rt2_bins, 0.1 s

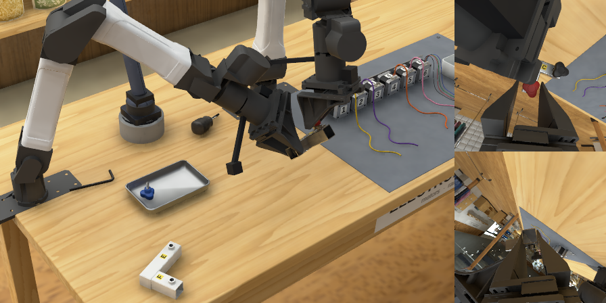R 353 135 98, 41 70 -58, -69 -18 -70, 25. L 350 182 152, 27 -6 -96, -33 93 -15, 40. Camera 1216 -700 986, -63 49 -60, 60 80 2

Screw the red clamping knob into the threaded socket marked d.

0 128 128 128 128 128 128 205 129 128 129 98 124 161 119
